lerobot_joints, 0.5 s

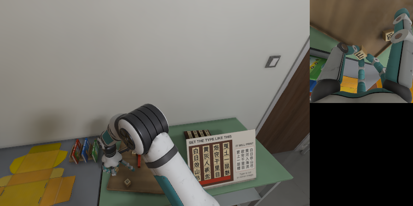R joints -33 42 98 1 39 -113, 525 304 76, 0 1 -100, -82 57 0, 26, tips 0 -22 147, 102 -33 138, 12 17 146, -12 17 147, -104 -34 137. Torso joints 693. Base. Camera 29 171 876, 80 -16 -58, -20 -98 0
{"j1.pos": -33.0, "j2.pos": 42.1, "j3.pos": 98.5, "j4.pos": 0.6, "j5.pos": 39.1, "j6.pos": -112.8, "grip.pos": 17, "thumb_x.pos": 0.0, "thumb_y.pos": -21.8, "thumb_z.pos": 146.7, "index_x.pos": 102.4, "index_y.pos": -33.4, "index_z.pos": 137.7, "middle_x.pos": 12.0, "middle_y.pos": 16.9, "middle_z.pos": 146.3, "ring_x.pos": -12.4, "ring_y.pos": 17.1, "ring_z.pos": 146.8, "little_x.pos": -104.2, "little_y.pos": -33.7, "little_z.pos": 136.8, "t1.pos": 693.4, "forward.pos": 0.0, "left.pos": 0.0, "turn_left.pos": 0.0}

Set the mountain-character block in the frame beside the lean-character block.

{"j1.pos": -27.6, "j2.pos": 37.1, "j3.pos": 102.4, "j4.pos": 0.5, "j5.pos": 40.3, "j6.pos": -94.5, "grip.pos": 7, "thumb_x.pos": 0.0, "thumb_y.pos": -18.4, "thumb_z.pos": 145.5, "index_x.pos": 102.3, "index_y.pos": -33.5, "index_z.pos": 137.7, "middle_x.pos": 11.5, "middle_y.pos": 14.0, "middle_z.pos": 145.1, "ring_x.pos": -12.0, "ring_y.pos": 14.4, "ring_z.pos": 145.8, "little_x.pos": -106.7, "little_y.pos": -34.8, "little_z.pos": 134.5, "t1.pos": 693.4, "forward.pos": 0.1, "left.pos": 0.0, "turn_left.pos": 0.0}
